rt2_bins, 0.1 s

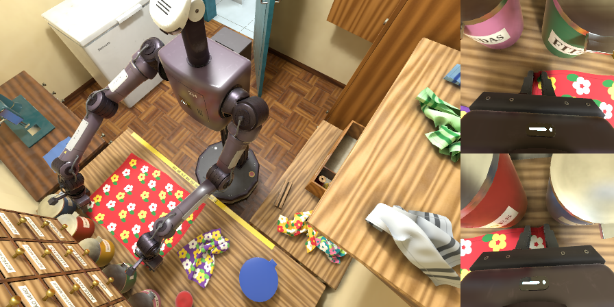R 745 -252 857, 47 2 -88, 4 -100 0, 27. L 708 182 857, 47 2 -88, 4 -100 -1, 16. Base. Camera 424 449 1879, -30 -29 -91, -63 78 -4

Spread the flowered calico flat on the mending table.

0 128 130 128 128 128 128 215 128 127 128 128 128 128 236 128 128 128
